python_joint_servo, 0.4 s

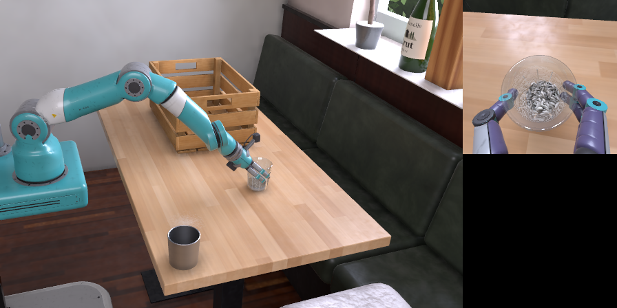R joints 16 59 74 72 21 -11, 686 -108 814, 70 12 -70, 17 -98 1, 63, tips 0 -40 122, 10 39 123, -10 37 123. Torso joints 495. Camera 76 -1326 1600, 34 81 -47, 93 -36 6
arm.servo_j([0.281, 1.038, 1.289, 1.252, 0.372, -0.194])
arm.gripper.move(0.063)
arm.move_thumb(0.000, -0.040, 0.122)
arm.move_index(0.010, 0.039, 0.123)
arm.move_middle(-0.010, 0.037, 0.123)
torso.move(0.495)

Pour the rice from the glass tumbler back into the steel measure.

arm.servo_j([0.298, 0.935, 1.351, 1.102, 0.387, -0.070])
arm.gripper.move(0.049)
arm.move_thumb(0.000, -0.013, 0.117)
arm.move_index(0.010, 0.017, 0.120)
arm.move_middle(-0.010, 0.015, 0.119)
